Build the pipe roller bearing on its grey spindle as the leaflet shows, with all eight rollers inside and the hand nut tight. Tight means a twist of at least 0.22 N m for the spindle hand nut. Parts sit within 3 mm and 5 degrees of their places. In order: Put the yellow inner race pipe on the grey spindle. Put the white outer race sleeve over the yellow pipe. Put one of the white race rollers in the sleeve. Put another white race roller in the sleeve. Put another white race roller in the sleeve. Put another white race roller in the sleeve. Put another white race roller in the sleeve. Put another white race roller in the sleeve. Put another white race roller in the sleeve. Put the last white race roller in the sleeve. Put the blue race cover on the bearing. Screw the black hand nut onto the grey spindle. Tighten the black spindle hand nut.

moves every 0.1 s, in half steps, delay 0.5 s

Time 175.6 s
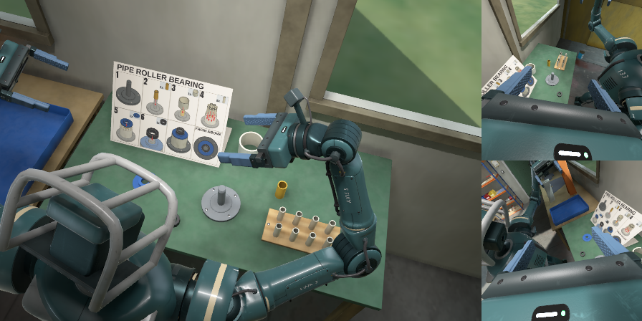C557 R510665371417545532542514590110e579707329 L411678410591540491487507401110e337717380

R527566601499528503500e487558523
R533582607496530502500e485564519
R539594606496532502500e482570517
R545606603496534502500e477580512
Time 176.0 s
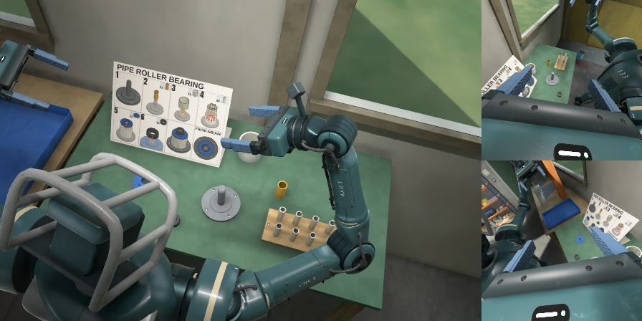C557 R513672385420543541552515584110e578712332 L411678410591540491487507401110e337717380

R551620598496536500500e473586505
R555632589494538497500e471586497
R559640575493540495500e469586489
R563646561492540493500e467588481
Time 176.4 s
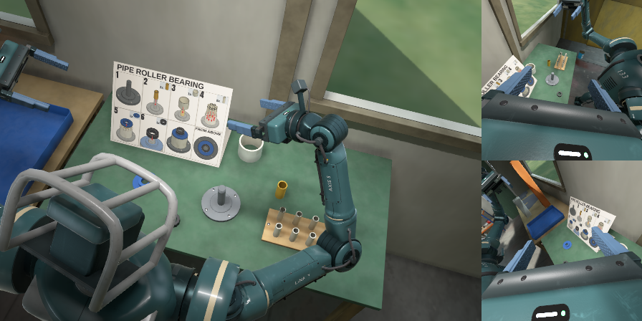C557 R518685404427543554565518574110e575724337 L411678410591540491488507401110e337717380

R563652545489538492500e463584474
R564654529487536489500e462580468
R562652514488534486500e463574461
R558646498488532486500e464568458
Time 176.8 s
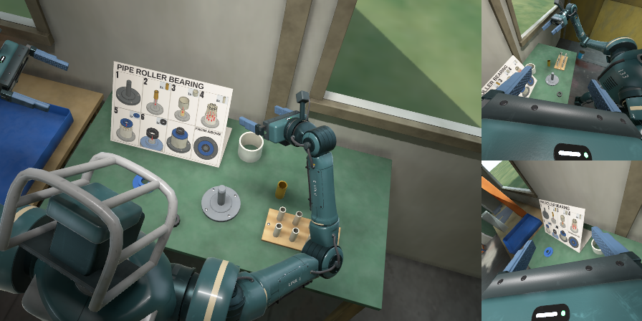C557 R530715427446546570584520551110e570742339 L411678410591540491487507401110e337717380

R554636487486530487500e463558456
R549624478486526487500e464550458
R544608472488522486500e469542460
R537592468488518486500e474534464
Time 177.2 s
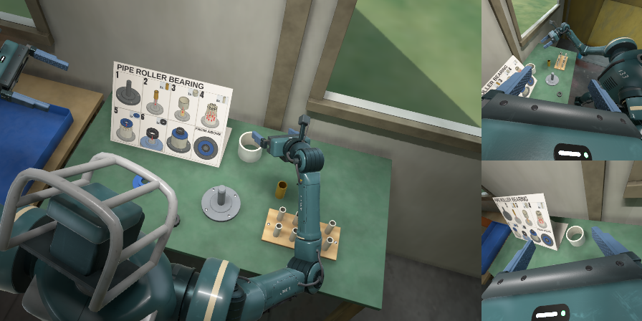C557 R544748435470555578595517525110e562760334 L411678410591540491487507401110e337717380

R528574471489514488500e478526471
R521556475491512491500e483518477
R514536483495508496500e488512486
R507518492496504497500
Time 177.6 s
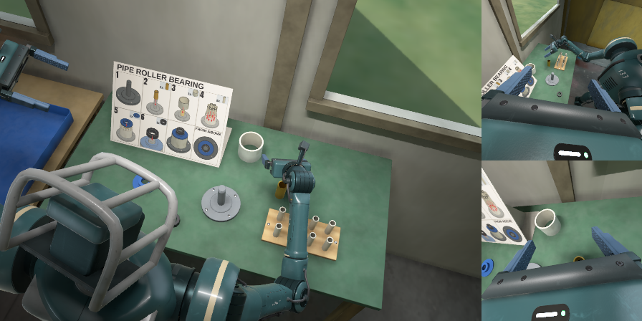C557 R555776432491565576600509504110e554773324 L411678410591540491487507401110e337717380

hold
R500500500500500500500
hold
hold
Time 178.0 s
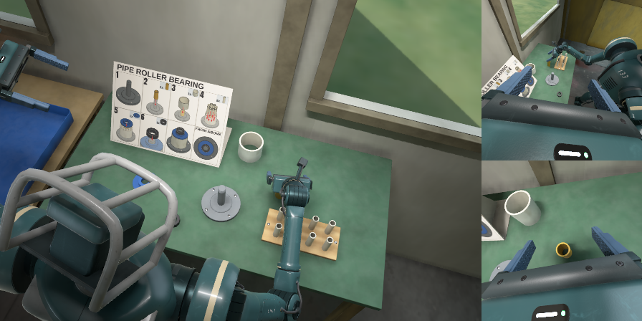C557 R561791426504570571600501494110e549779318 L411677410591540491487507401110e337717380

R500500500500500500460
R497504499500498500460
R494508497500498500460
R492510498500498500460
R492508498500498500468
R492510498
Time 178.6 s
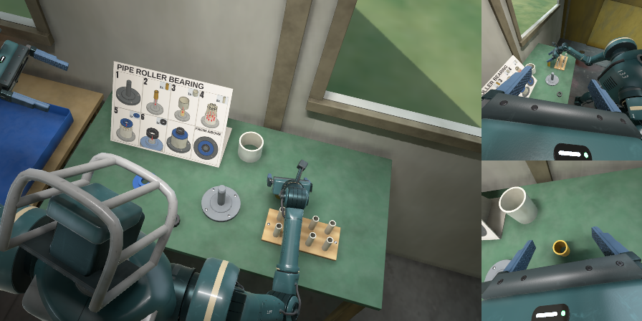C557 R561792425505571571600500493110e549780317 L411678410591540491487507401110e337717380

R492510498
R496510500
R499510503
R499512503
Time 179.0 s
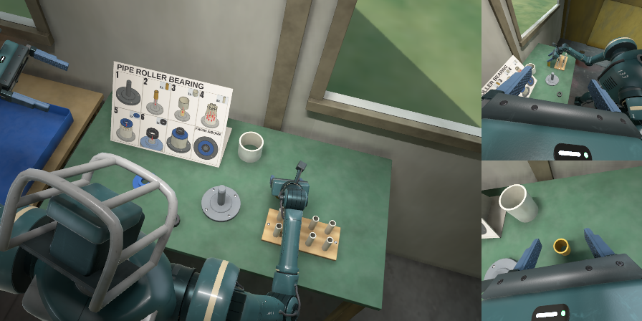C557 R560794425504570571600500494079e548781316 L411678410591540491487507401110e337717380

R499512503
R499510503
R499510503
R499510503
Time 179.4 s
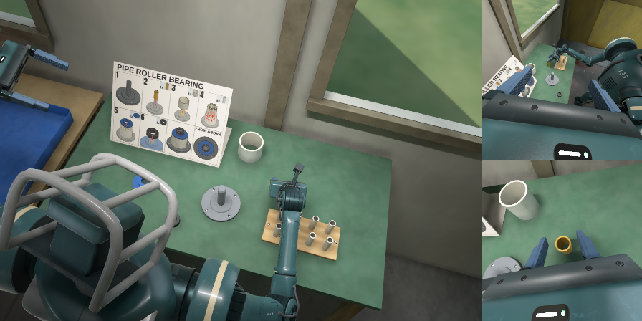C557 R559796424504571571600500495056e547781315 L411678410591540491487507401110e337717380

R499512503
R500512504
R500510504
R500506504
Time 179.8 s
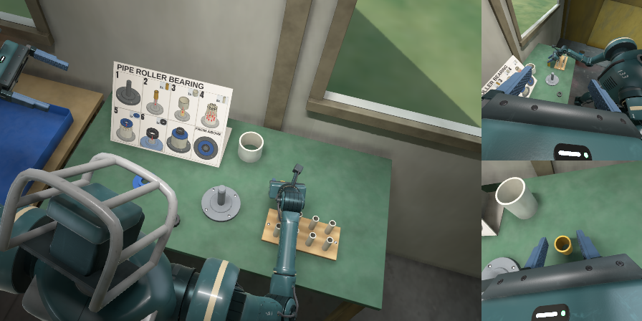C557 R558798425504571571600500495056e547782315 L411678410591540491487507401110e337717380

hold
hold
R500500500500500500470
hold
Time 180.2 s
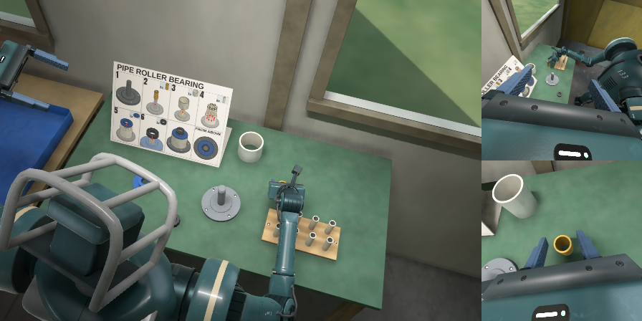C557 R558801425504571571600500495056e546782315 L411678410591540491487507401110e337717380

hold
hold
hold
hold
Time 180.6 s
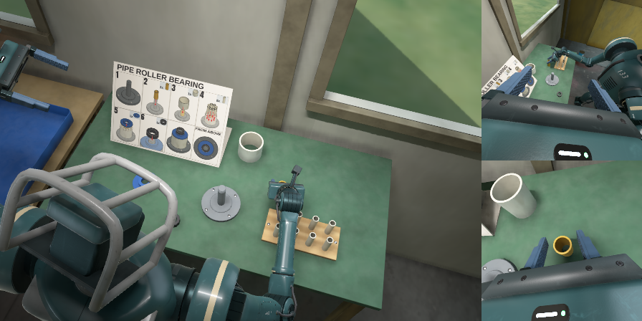C557 R558802426504570571600500495056e546782315 L411678410591540491487507401110e337717380

hold
R499500498500500500492
hold
R502500499
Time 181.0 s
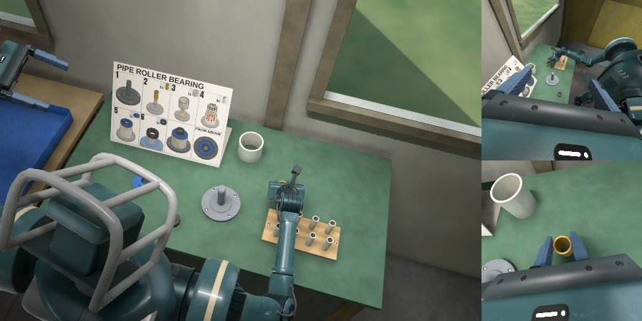C557 R558802426504570571600500495033e546782315 L411678410591540491487507401110e337717380

hold
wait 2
R498476501
R493452499500498500500
R469436494500492500500
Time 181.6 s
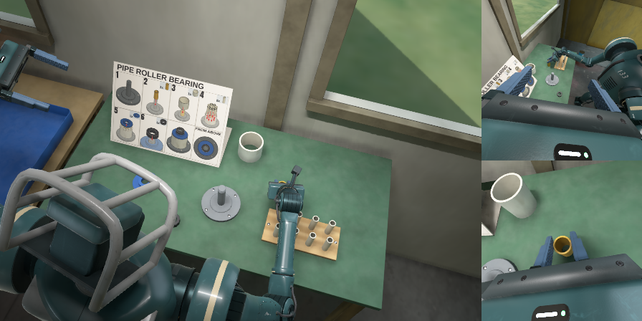C557 R558802426503570571600500495032e546782315 L411678410591540491487507401110e337717380

R442436486500484500500e502496508
R422438483500480500500
R413444481500478500500
R408446482500478500500
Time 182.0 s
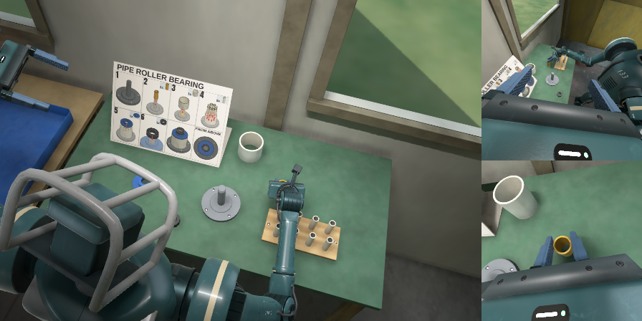C557 R558798426504570571600500495032e546782315 L411678410591540491487507401110e337717380

R410446481500478500500
R410448481500478500500
R407452480500478500500e486498533
R406460478500476500500e480502534
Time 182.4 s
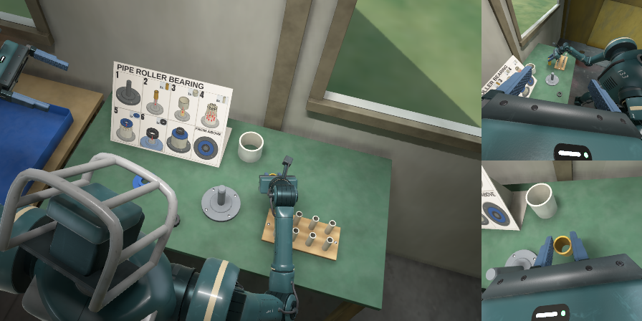C557 R545785423496570571600500506032e547781317 L411677410591540491487507401110e337717380

R406472478498476501500e479502529
R422490483498480501500e482502517
R443504488500486500500
R468510492
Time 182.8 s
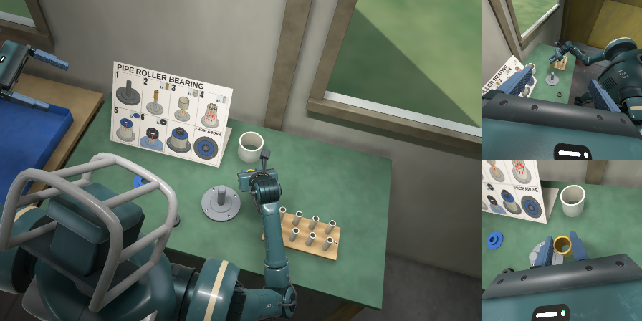C557 R526773419485570569597499522032e547780321 L411678410591540491487507401110e337717380

R487510498
hold
R500504500
hold
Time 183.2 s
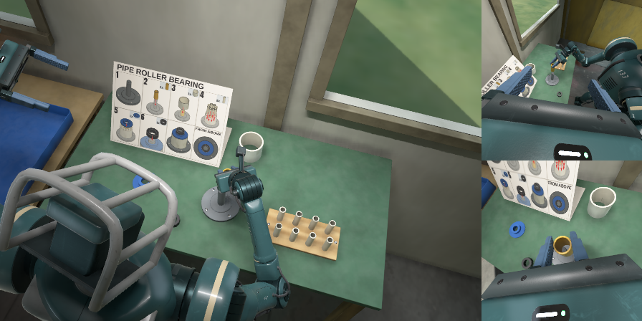C557 R509768415475571566593500536032e543780327 L411678410591540491487507401110e337717380

hold
hold
R503508501
R504518503
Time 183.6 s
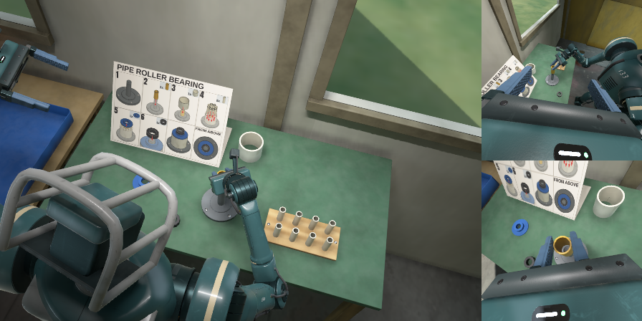C557 R505770414473571565592499539032e541781327 L411678410591540491487507401110e337717380

R503524501
R500528500
R500544500
R501560502
R501568502
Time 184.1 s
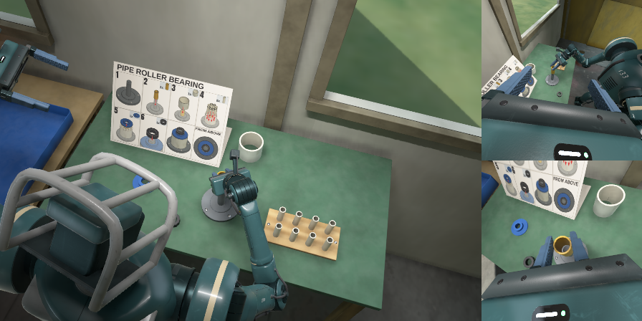C557 R505772414473571565592500539032e541781326 L411678410591540491488507401110e337717380

R500568500e489516463
R502560499e487514468
R500548500
R500530500
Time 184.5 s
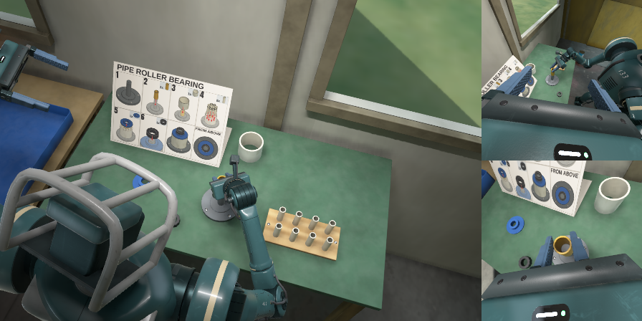C557 R505780415473571565592500539032e541783321 L411678410591540491487507401110e337717380

R500516500
hold
R500502500
hold
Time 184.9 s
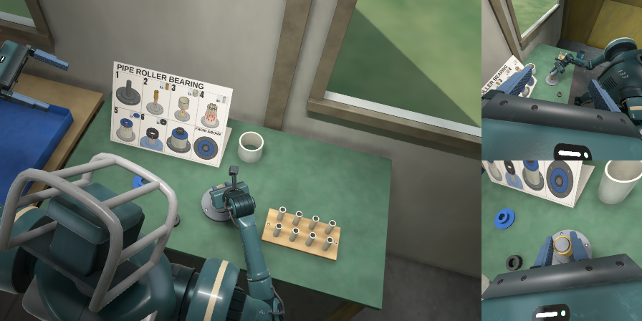C557 R505793415473571565592500539032e539786314 L411678410591540491487507401110e337717380

hold
hold
R500500500500500500516
hold
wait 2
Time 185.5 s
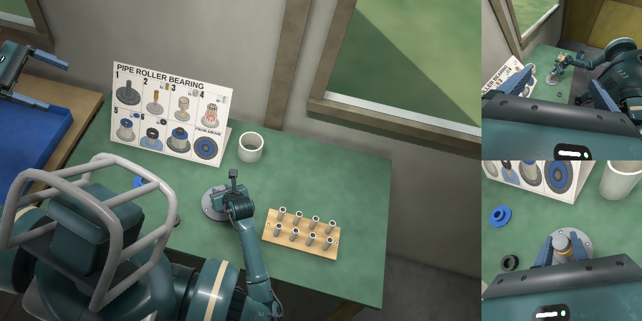C557 R505797415473571565592500539032e538787312 L411678410591540491487507401110e337717380

R504490491
R512476475
R516464475501502502540
R518460490503504501540
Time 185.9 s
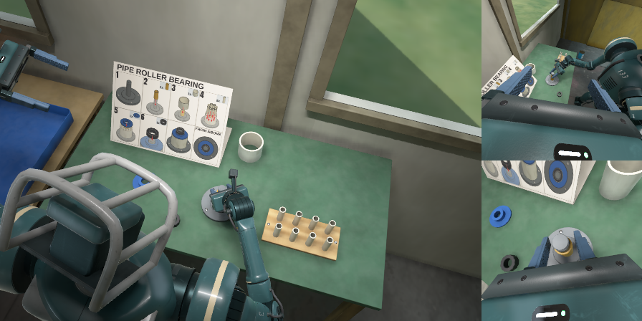C557 R505797415473571565592500539048e538787312 L411678410591540491487507401110e337717380

R517468527504508500540
R514486572505510502540
R512498598508512502538
R517502607509514504500
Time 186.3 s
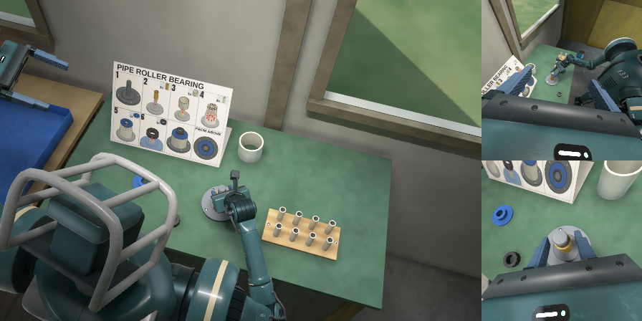C557 R507794411473570566592500539050e540786310 L411678410591540491487507401110e337717380

R524502603509516504500e469492565
R531502599510516501500e471488564
R539500597510516501500e481482561
R550500596510516501500e487476559
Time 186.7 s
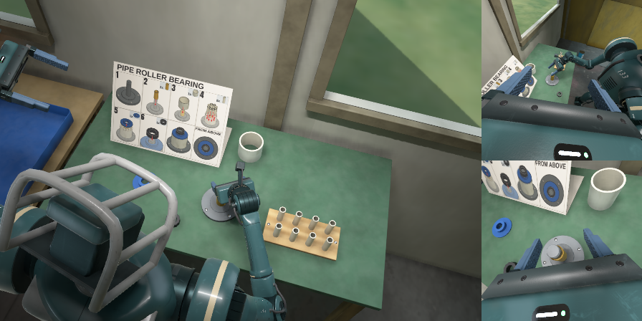C557 R510788421476568570594499533086e540785315 L411678410591540491488507401110e337717380

R556502590510516501500e489472556
R560502586510516501500e493468554
R554506571508512502500e495470546
R542512548505508502500
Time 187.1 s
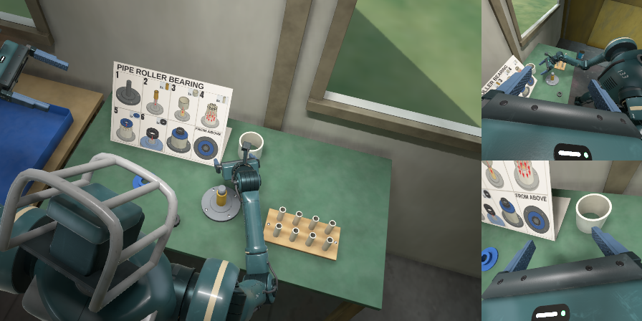C557 R516789443483563576598499522110e535783330 L411678410591540491488507401110e337717380

R525516525503506501500
R510512510
R502508504
hold
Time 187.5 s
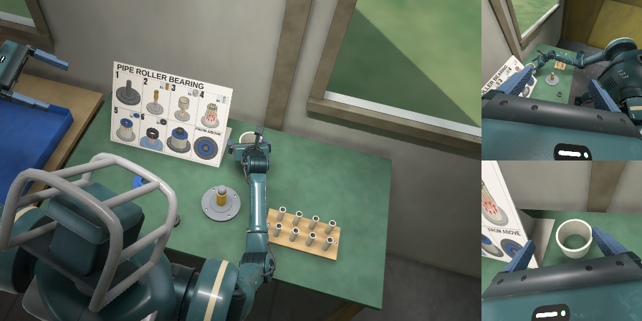C557 R528789462491557582599500511110e532777343 L411678410591540491488507401110e337717380

hold
hold
R500504500
R501508502
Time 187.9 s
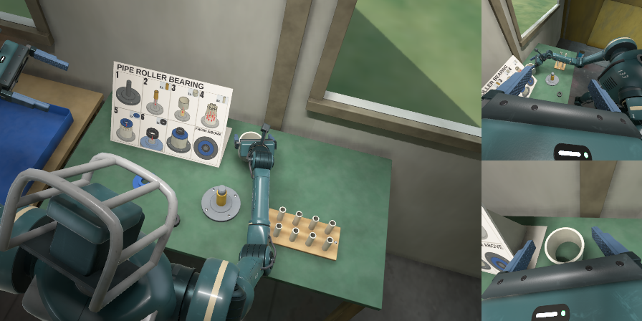C557 R532792467493556583600500508110e532774347 L411678410591540491488507401110e337717380

R499510503
R499510503
R499512503
R499512503
R497510504
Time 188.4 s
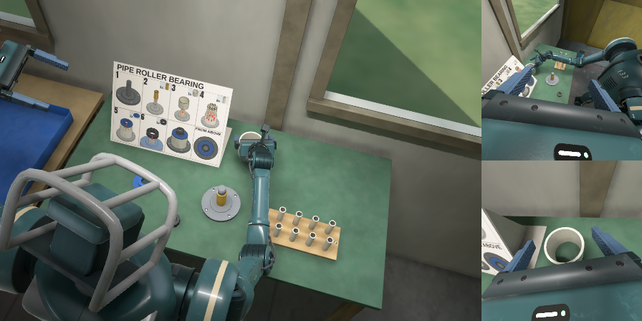C557 R532793467494556583600500508110e532774347 L411678410591540491488507401110e337717380

R497510504
R499510503
R499510503
R499512503
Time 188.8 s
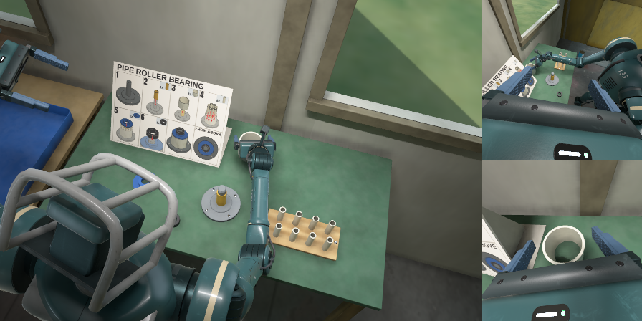C557 R532795468494556583600500508110e531774348 L411678410591540491488507401110e337717380

R499512503
R499510503
R497510504
R497512504
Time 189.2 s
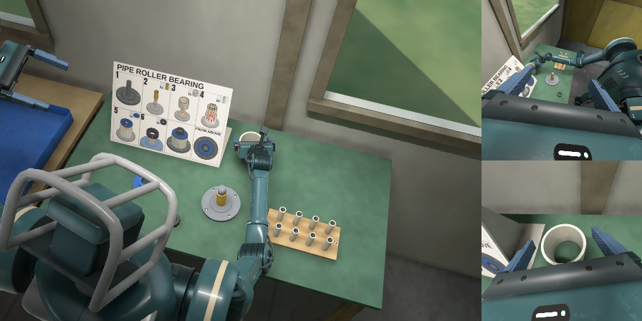C557 R532797468494556583600500508110e531773348 L411678410591540491487507401110e337717380

R500512504
R502510504
R501510502
R499510503
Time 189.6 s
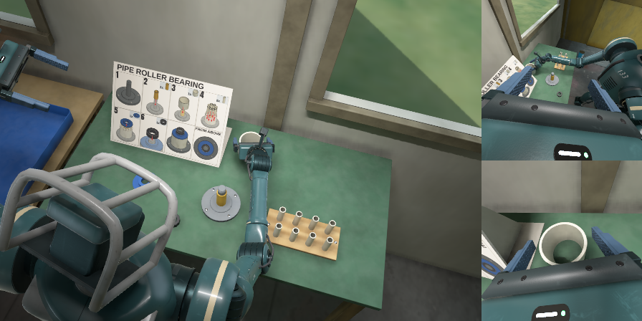C557 R532800469494556583600500508110e530773348 L411678410591540491487507401110e337717380

R499508503
hold
hold
R500500500502500499471
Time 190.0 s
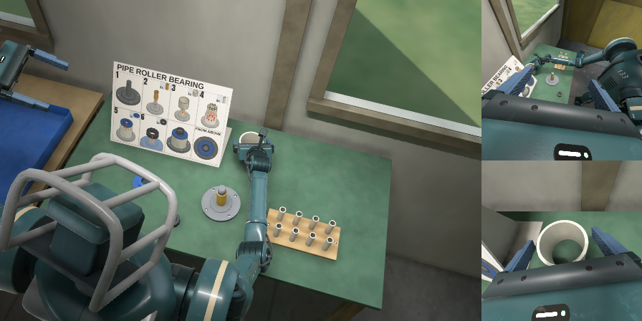C557 R532802470494556583600500508110e530773349 L411678410591540491487507401110e337717380

hold
R500500500500500500500
hold
hold
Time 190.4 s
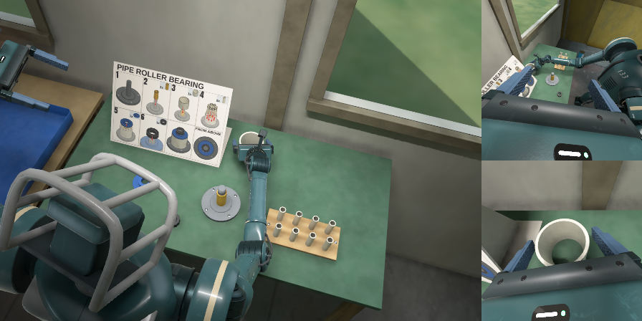C557 R532804470494556583600500508110e530773350 L411678410591540491487507401110e337717380

hold
hold
hold
R499474498500500500490
